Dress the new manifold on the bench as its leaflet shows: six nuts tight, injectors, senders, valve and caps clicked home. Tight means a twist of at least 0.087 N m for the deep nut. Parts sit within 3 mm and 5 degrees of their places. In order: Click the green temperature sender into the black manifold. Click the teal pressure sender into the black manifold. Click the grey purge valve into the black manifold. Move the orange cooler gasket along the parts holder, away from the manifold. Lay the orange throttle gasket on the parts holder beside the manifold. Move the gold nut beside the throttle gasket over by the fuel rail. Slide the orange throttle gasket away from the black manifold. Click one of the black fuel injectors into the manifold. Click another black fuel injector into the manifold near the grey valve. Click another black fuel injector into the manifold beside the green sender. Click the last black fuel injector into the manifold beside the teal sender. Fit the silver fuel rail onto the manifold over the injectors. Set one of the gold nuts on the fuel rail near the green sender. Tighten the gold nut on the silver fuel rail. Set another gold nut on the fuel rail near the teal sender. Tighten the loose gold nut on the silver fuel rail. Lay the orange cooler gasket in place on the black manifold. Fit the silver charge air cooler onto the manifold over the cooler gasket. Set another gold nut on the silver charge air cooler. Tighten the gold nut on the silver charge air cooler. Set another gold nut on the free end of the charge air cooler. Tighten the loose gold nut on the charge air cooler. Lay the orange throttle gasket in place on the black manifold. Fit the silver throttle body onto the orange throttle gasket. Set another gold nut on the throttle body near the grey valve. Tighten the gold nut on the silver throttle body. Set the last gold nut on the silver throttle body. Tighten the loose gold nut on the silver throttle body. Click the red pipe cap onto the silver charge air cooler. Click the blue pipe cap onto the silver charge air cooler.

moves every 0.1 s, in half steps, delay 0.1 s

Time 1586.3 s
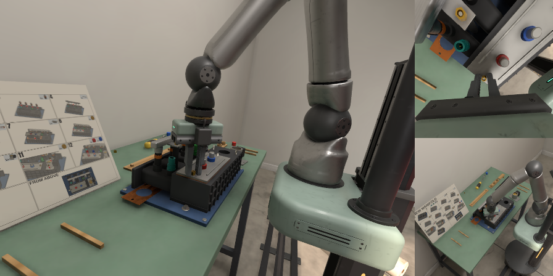C515 R498558365500600500587500550015e555431381

R500500500500388500500
R500500500500390500500
R500500500500390500500
R500500500500388498500
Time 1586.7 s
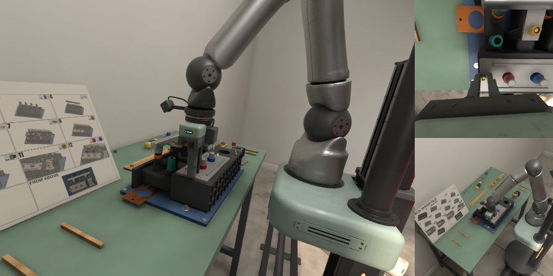C515 R498558365500600500521500598015e554431385

R500500500500388498500
R500500500500390500500
R500500500500390500500
R500500500500388500500
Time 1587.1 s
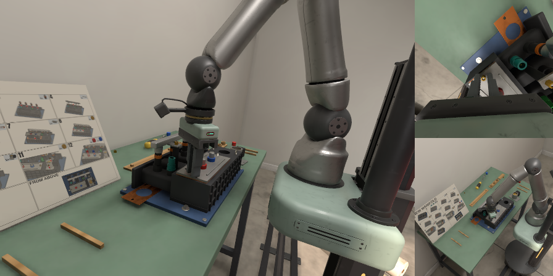C515 R498558365500600500440500580015e553431388

R500500500500390500500
R502500500500390500500
R500500500500388498500
R500500500500388498500
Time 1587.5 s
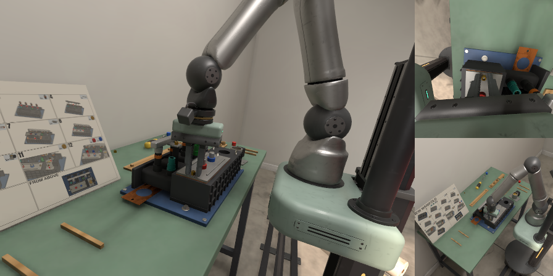C515 R498558365500600501400500509015e552431392

R500500500498390500500
R500500500498392500500
R500500500500408500500e495502513
R500500500500428500485
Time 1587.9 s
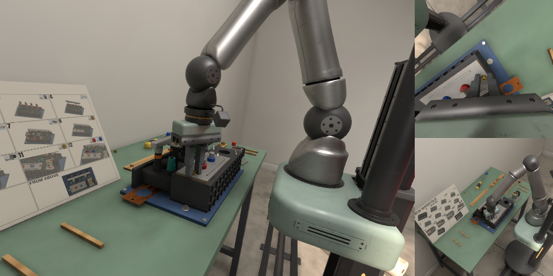C515 R498558365501600500425501433015e550432397

R500500500500458500500
hold
hold
hold
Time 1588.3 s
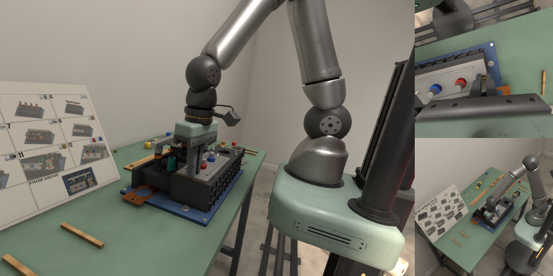C515 R498558365500600500445501416009e549432398

hold
R500502502500538500500
R500502502500578500500
R500502502500600500500
R500502502502608500500
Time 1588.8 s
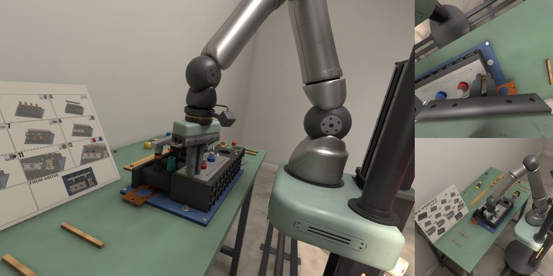C515 R498558365500600500424500435009e550432397

R500502502502612500500
R500502502502612500500
R500502502500612500500
R500502502500612500500
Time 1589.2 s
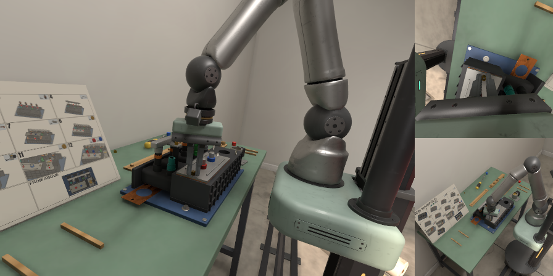C515 R498558365500600500401500511009e551431392

R500502502502612500500
R500502502502614500500
R500502502500614500500
R500502502500612500500
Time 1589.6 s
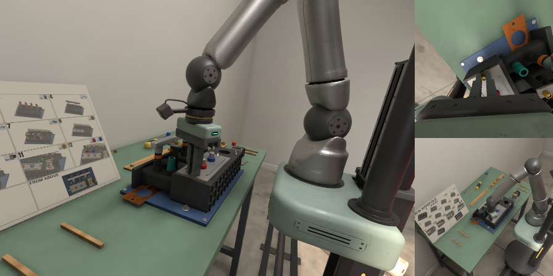C515 R498558365500600500442500582009e553431388

R500502502500612500500
R500502502500612500500
R500502502502612500500
R500502502502612500500
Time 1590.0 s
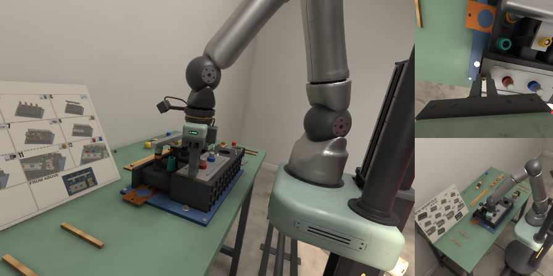C515 R498558365500600500523500597009e554431385

R500502502500612500500
R500502502500612500500
R500502502502612500500
R500502502502612500500
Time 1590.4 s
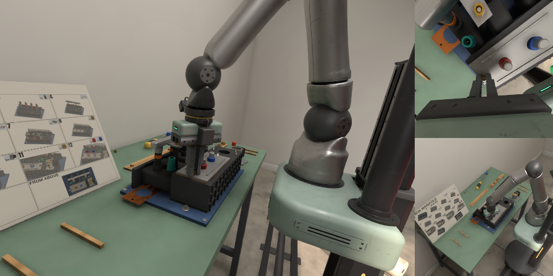C515 R498558365500600500588500548009e555431381

R500502502500612500500
R500502502500612500500
R500502502502610500500
R500502502502608500500
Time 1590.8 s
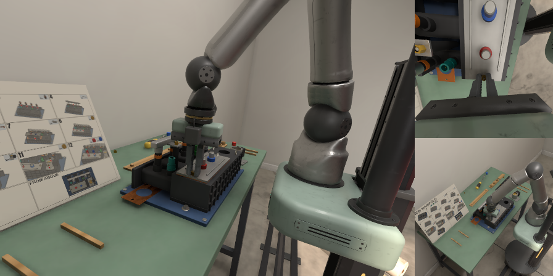C515 R498558365500600500594499466009e556431378

R500502502502594500500
R500502502500574500510
R500502502500540500506
R500500500502506500500
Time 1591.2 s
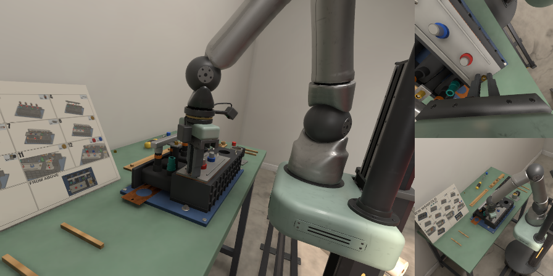C515 R498558365500600500550500413019e556431375

R500500498502464500500
R500500498500428500500
R498500500500404500500
R500500500500394500500
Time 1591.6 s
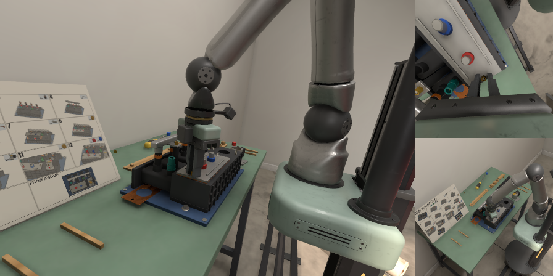C515 R498558365500600500568500426015e556431376

R500500500500390500500
R500500500498388500500
R500500500499388498500
R500500500500390500500
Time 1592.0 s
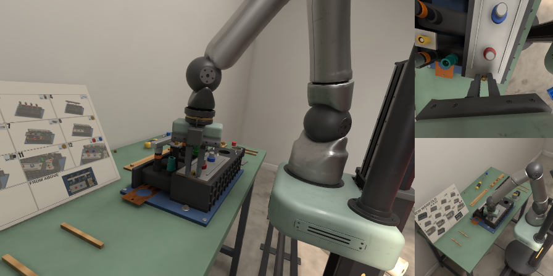C515 R498558365500600500600500500015e555431379

R500500500500390500500
R500500500500388500500
R500500500500390500500
R500500500500390500500
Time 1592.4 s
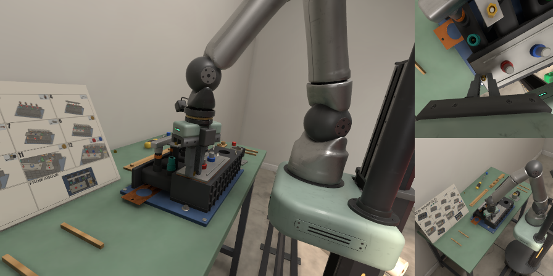C515 R498558365500600500567500575015e554431383

R500500500500390498500
R500500500500390498500
R500500500500388500500
R500500500500388500500
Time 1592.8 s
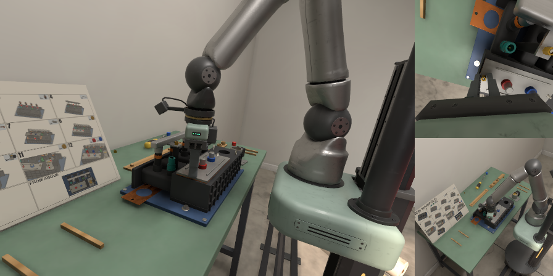C515 R498558365500600500489500599015e553431386

R500502500500388500500
R500500500500390500500
R500500500500390500500
R500500500500390498500
